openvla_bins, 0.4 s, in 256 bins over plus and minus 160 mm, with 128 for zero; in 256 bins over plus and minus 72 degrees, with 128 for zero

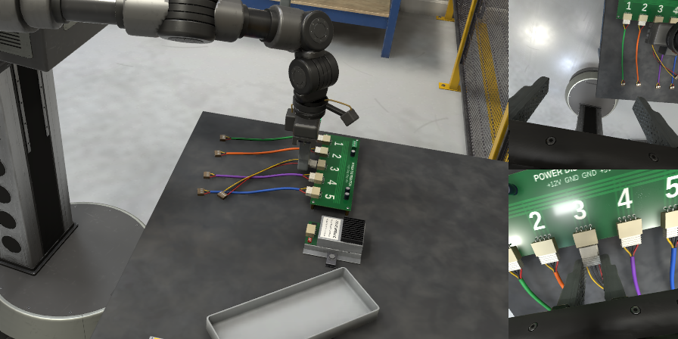R 104 -19 1402, -4 80 60, -19 59 -79, 20. L 82 -364 1385, -7 79 61, -34 56 -76, 110. Camera 1676, 7 -79 -61

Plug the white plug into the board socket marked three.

132 129 128 128 128 128 0 128 128 128 128 128 128 255
